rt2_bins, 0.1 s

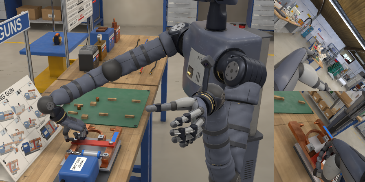R 552 -198 54, 0 0 -100, -100 2 0, 7, tips 17 29 106, 18 60 108, 6 44 74, -10 40 66, -21 39 59. L 462 489 501, 100 7 4, 8 -99 -11, 96, tips 15 12 123, 21 -106 124, 4 -106 125, -13 -107 122, -28 -104 102. Base. Camera 737 1124 872, -30 -86 -41, -95 33 -1

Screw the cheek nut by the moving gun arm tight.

0 128 128 128 128 128 128 255 128 130 128 128 126 127 128 128 127 128 128 127 129 127 127 128 128 128 128 128 128 0 128 128 128 128 128 128 128 128 128 128 128 128 128 128 128 128 128 128
